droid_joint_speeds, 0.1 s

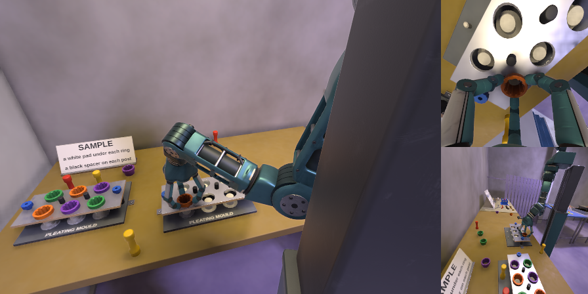R joints -81 8 107 -28 -85 -139, 192 368 69, 0 0 -100, -82 -57 0, 43, tips 0 -30 152, 25 15 152, -26 15 152. Torso joints 721. Base. Camera -251 159 511, 85 18 -49, 19 -98 -3

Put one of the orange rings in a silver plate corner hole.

[0.00, 0.01, 0.01, 0.00, -0.02, -0.01, 0.81, 0.000, -0.052, 0.021, 0.070, 0.037, 0.030, -0.074, 0.039, 0.030, 0.000, 0.000, 0.000, 0.00]
